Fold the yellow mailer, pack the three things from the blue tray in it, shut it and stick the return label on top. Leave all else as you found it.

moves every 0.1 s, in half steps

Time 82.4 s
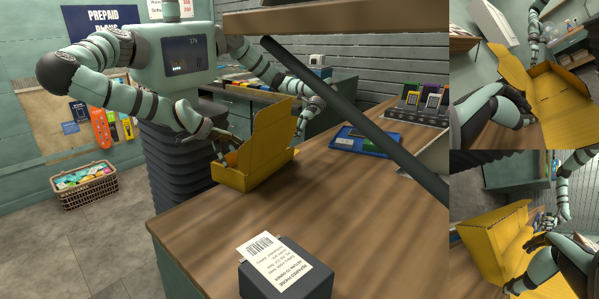C526 R502589425546579459568499574069t512499605i517580606m504580606e410517397 L560594470463592489542528587008t513471605i518451605m504450605e557564559

R509494523520502519500 L514548442e489520429
R507494523521502522500 L481538438
R508494525519502521500 L459526446
R510500526520502519500 L468512469
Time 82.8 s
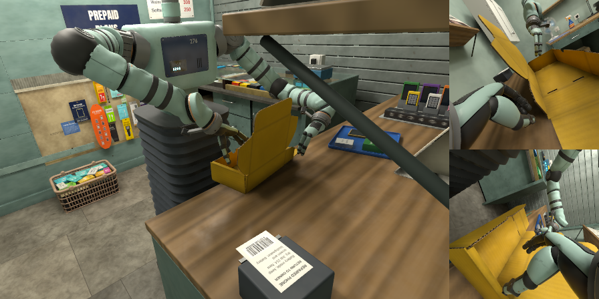C526 R504589430532590472569498572069t512498605i517580606m504580606e422506398 L558604457463592489542527587008t513471605i518451605m504450605e554568546

R509508523519502518500
R509526518515502517500
R507546514513502513500
R502562510
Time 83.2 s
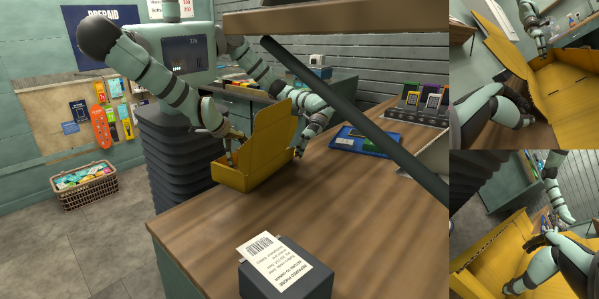C526 R505594434521596482571498571069t512498605i517580606m504580606e435503401 L557604456463592489542527587008t513471605i518451605m504450605e553568545

R499570504502500501500
R496562502
R494548501
R497524500
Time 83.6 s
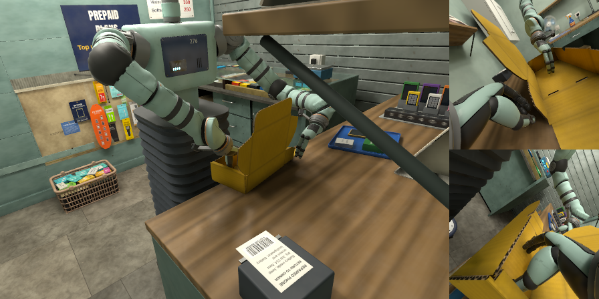C526 R506608435519597484571497571070t512497604i517580606m504580606e436515401 L557604456464592489542527587008t513471605i518451605m504450605e553568545

R496516499i501500500
Rt503507501i502497501m500498500
Rt503512502i502494501m500497500 L501500496
Rt503513502i502493501m500496500 L497500500500498500500
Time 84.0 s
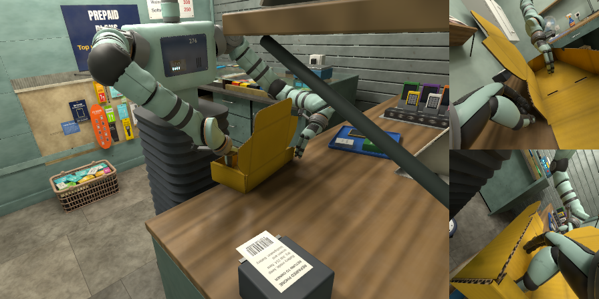C526 R505609435520597484571497570070t509497604i515581606m504579606e436515401 L557604456464592489542527587008t513471605i518451605m504450605e553568544

L485500519504490501500
Rt503511501i502494501 L475500534509480502500
L472498528510474503500
Rt503510501m500501500 L474498520510472503500
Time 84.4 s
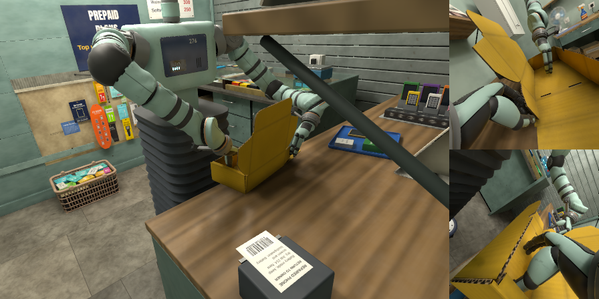C526 R505609435519597483571498570068t509498604i515581605m504576606e436515401 L552605461464593489529522593008t512471605i517450605m504450605e551570554

Rt503509501i502495501 L473500514503478497500
Rt503508501 L470502512495486491500
Rt503507501i502496501m500502500 L463502511487492484500
Rt503506501i502497501 L457500506481498479500
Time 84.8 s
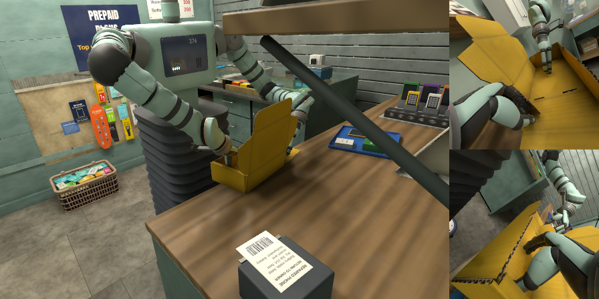C526 R505609435519597484571498570069t509497604i515581605m504577606e436515401 L547605464470594483518523596008t512471605i517450605m504450605e544574563

Rt503505501 L453500495481502482500i501500500
Ri502497500 L455500486486504486500
Rt503507501i502496500 L471502484487514487500e479512494
Rt503509501i502495500m500499499 L486500489488524490500e502502488
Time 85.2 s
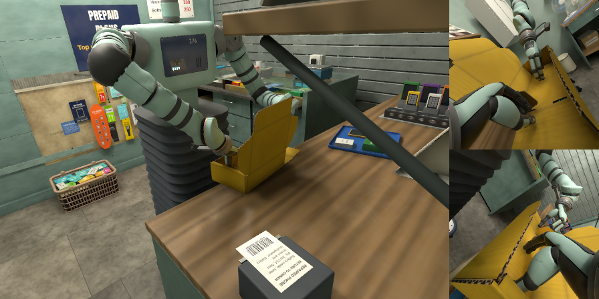C526 R505609435520597484571498570070t509497604i515581605m504578606e436516401 L537606462482594471524532592008t512471605i518451605m504451605e537578565

Rm500499500 L495500491488530493500e513494487
Rt503507501i502496501 L495500491489530491500i499500500
Rt503506501m500501500 L493500486489530491500
Rt503505501i502497501 L494500482489530491500
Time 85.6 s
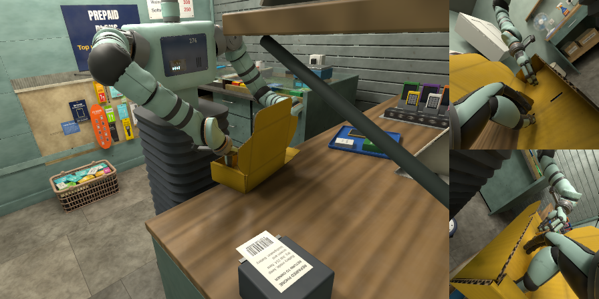C526 R505609435519597483571498570070t509497604i515581605m504578605e436515401 L536606460482593467546538581008t512472605i518450605m504451605e540577561

Rt503504501i502498501 L495500481489530491500
Rm500501500 L495498478491526492500
Rt503503501 L495498465495516496500
Rm500501500 L497500456m499499500
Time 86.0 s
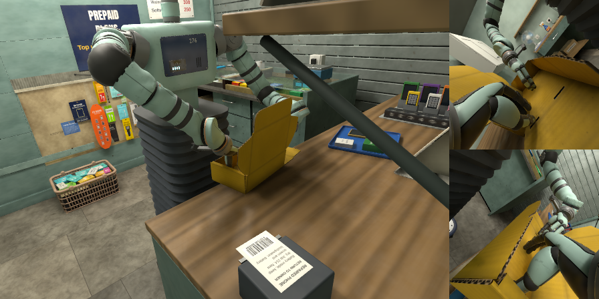C526 R505609435520597484571498570070t509497604i515581605m504579605e436515401 L534606454480591463564541565008t512472605i517450605m504451605e543576553

L500500472m499498500
Rt503505501i502498500 L498494496
Rt503507501i502496500m500499500 L492476516
Rt503508501 L488460527
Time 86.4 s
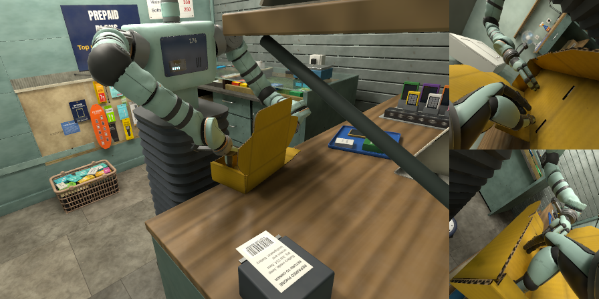C526 R505609435519597484571498570070t509497604i515581605m504579605e436515401 L534606452480591463564540565009t512472605i517450605m503450605e543576552

Rt503507501i502496501 L491450524
Rt503506501 L496444515
Rt503505501i502497501 L498442512m501500500
Rt503504501m500501500 L499446520499500502500m501501500
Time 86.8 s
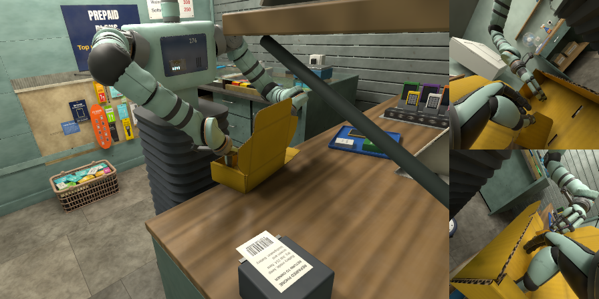C526 R505609435519597483571498570070t509497604i515581605m504578605e436515401 L532593457480591463564540566009t512472605i517450605m503449605e548572557

Ri502498501 L493468553493500502500e490498556
Rt503503501 L484492585488502506500e464508592
L479504599486504507500e451504604
L470512597486504504500e438500602
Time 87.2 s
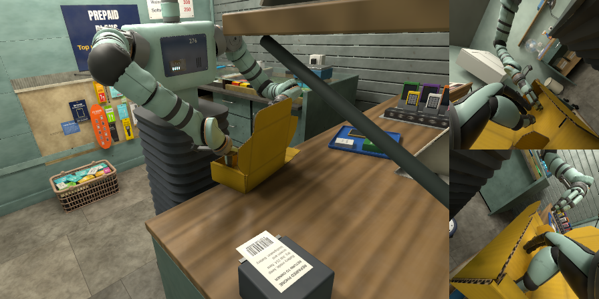C526 R505609435520597484571498570070t509497604i515581605m504579605e436515401 L529589473478587457563547562009t513472605i517450605m504450605e542572574

Rt503506501i502497500 L456526585484502497500e420504592
Rt503508501i502496500m500499500 L452544569485502493500e411508574
Rt503510501i502495501m500498500 L472566537489502494500e427516536
Rt503509501 L498576506494502498500
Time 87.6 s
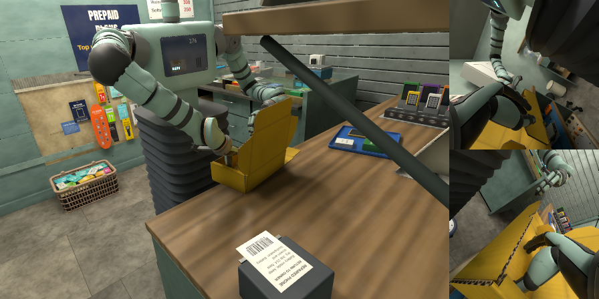C526 R505609435520597483571498570070t509497604i515581605m504579605e436516401 L521599488480583447566551555009t513472605i517450605m504450605e525574590

Rt504507501i502496501m500499500 L523550485502500501500
Rt504505501m500501500 L538520472507500504500
Rt504504501i503497501 L539508465511500506500
L531504458514498509500
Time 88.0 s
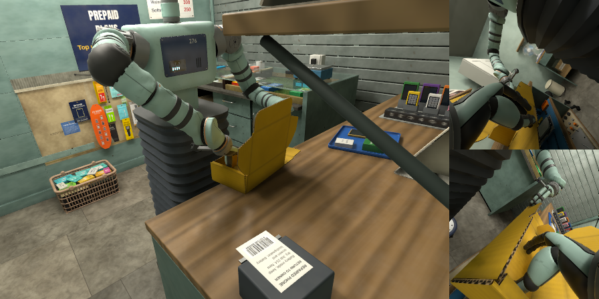C526 R505609435519597483571498570070t509497604i515581605m504578605e436516401 L527606484478583449565551556009t513472605i517450605m504450605e529576583

Rt503503501m500501500 L520502454515498507500
Ri502498500 L508502449516498505500m499500500
L495500449519498505500
L484498450519498502500
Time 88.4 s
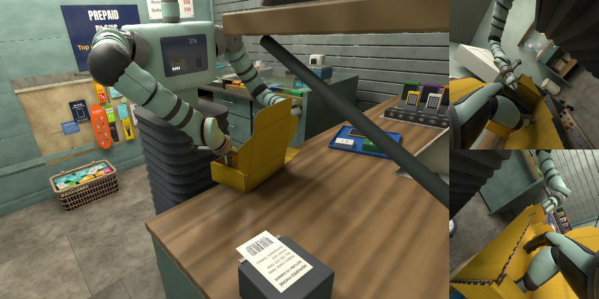C526 R505609435520597484571498570071t509497604i515580605m504579605e436516401 L529607473473588461561547564008t513471605i517450605m503451605e537576572

L472496459517498501500m500499501
L461494466513500500500
Ri502499501 L454494478506500499500e488510480
L455494489e479512494
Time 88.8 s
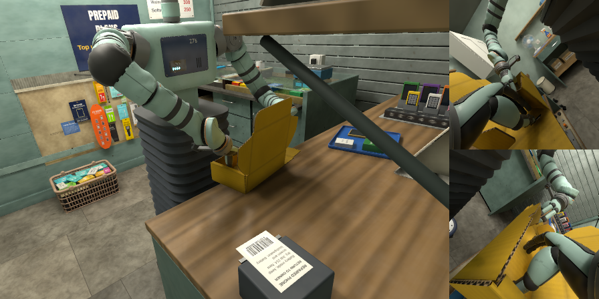C526 R506609435519597484571498570071t509497604i516580605m504579605e436515401 L522607466473591469561541568008t513471605i517451605m503450606e539577564

Rt503503501 L473496496e488508498
L495494496e500502497
Rt503504501i502497500 L518478494i501499501e516492493
Rt503506501i502496501m500499500 L530460491e529484490
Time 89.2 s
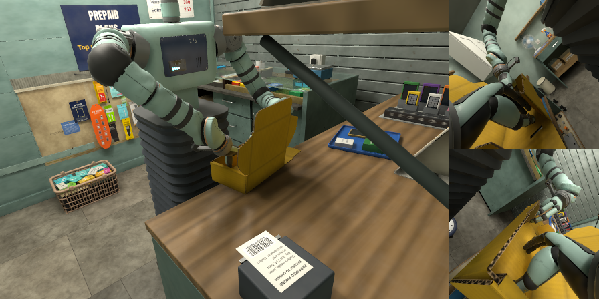C526 R505609435520597483571498570070t509497604i515581605m504579605e436516401 L519605465473591469561541568008t513471605i517451605m503450606e539578564

Rt503508501i502495501 L523450493m500500499
L515444497
Rt503507501i502496501 L513440500
Rt503506501 L513446500i500500499
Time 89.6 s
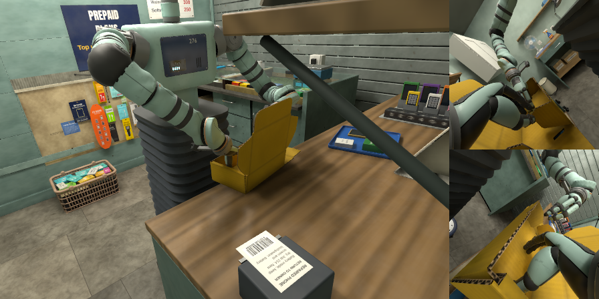C526 R505609435519597483571498570070t509497604i515581605m504578605e436515401 L524592464473591469561541568008t513471605i518450606m503450605e546573563

Rt503505501i502497501m500501500 L506470499
Rt503504501 L501490498
Ri502498500
hold
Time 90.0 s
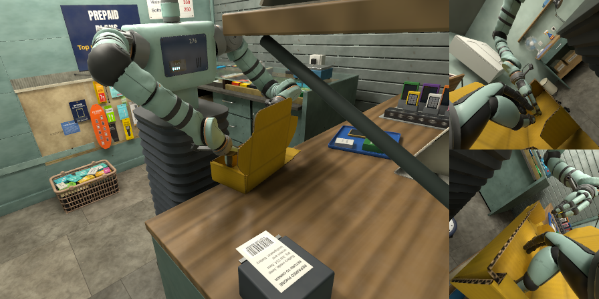C526 R505609435520597484571498570070t509497604i515581605m504579605e436515401 L525589464473591469561541568008t513471605i518450605m503450605e548571562

Rt503506501i502497500
hold
Rt503505501 L500500497
Rt503504501i502498501
